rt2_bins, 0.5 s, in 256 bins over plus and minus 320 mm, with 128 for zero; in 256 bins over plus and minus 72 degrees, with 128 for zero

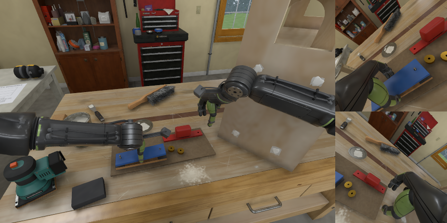R 543 -261 179, 0 1 -100, 100 2 0, 48, tips 15 15 124, 24 78 125, 6 78 125, -10 40 66, -22 39 60. L 536 -1 54, 0 -1 -100, -100 -1 0, 53, tips 15 -12 125, 24 -80 126, 7 -80 126, -10 -42 56, -22 -41 51. Base. Head -12 36. Camera 109 -20 556, 79 -17 -59, -21 -98 0

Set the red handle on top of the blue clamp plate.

0 156 148 105 128 128 129 127 128 128 128 128 128 128 128 128 128 128 128 128 128 128 128 125 160 153 128 129 128 83 128 129 128 128 126 128 128 126 128 128 128 131 128 129 130 128 128 128 128 128
